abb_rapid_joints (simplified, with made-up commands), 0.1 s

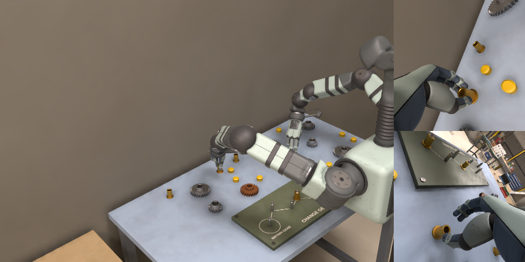R joints 112 23 37 71 21 -64 -133, 525 -154 58, -1 0 -100, -45 89 1, 35, tips 13 15 104, 20 63 105, 6 62 105, -8 34 56. L joints 118 25 34 81 16 -11 -53, 634 168 71, 1 -1 -100, -86 51 -1, 13, tips 12 -27 104, 20 -52 105, 5 -53 105, -8 -34 49. Torso joints 729. Base. Camera -586 1196 1209, 68 -52 -52, -63 -77 -6
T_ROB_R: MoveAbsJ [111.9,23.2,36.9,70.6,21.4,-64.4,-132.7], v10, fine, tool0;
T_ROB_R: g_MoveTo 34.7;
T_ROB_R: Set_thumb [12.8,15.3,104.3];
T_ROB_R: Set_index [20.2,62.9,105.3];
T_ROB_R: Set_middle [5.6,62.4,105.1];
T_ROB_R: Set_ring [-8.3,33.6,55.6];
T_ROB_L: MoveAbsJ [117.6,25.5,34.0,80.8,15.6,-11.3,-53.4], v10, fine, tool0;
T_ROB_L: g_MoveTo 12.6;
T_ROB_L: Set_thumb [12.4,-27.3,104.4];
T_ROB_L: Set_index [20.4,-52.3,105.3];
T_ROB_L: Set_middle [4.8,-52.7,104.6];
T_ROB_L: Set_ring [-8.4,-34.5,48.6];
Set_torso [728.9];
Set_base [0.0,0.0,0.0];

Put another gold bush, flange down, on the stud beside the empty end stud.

T_ROB_R: MoveAbsJ [111.4,23.1,36.9,69.9,21.1,-64.2,-132.7], v40, fine, tool0;
T_ROB_R: g_MoveTo 35.0;
T_ROB_R: Set_thumb [13.0,15.2,104.3];
T_ROB_R: Set_middle [5.5,62.4,105.0];
T_ROB_R: Set_ring [-8.3,33.6,55.4];
T_ROB_L: MoveAbsJ [123.6,31.0,30.9,92.8,12.3,-11.7,-61.0], v500, fine, tool0;
T_ROB_L: g_MoveTo 0.2;
T_ROB_L: Set_thumb [13.5,-38.2,101.2];
T_ROB_L: Set_index [19.0,-46.5,103.7];
T_ROB_L: Set_middle [4.7,-48.1,102.8];
T_ROB_L: Set_ring [-8.4,-34.9,47.7];
Set_base [0.1,0.0,0.0];
